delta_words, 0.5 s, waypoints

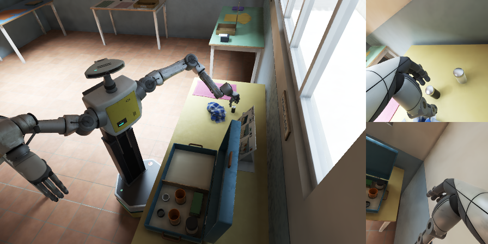R -500 673 373, 0 100 0, 76 0 -64, 104, tips 9 -10 133, 25 112 135, 7 113 135, -11 113 131. L 376 1183 1359, 0 100 -2, -75 -2 -66, 56, tips 13 -15 134, 25 -87 135, 6 -87 135, -11 -88 131. Base. Camera 1326, -3 71 70, 100 5 0

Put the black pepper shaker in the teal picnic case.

R right 1 L right 25 down 27 away 51 tipaway 1 ccw 4 close 1t500500500i500500500m500500500r500500500 B500500500
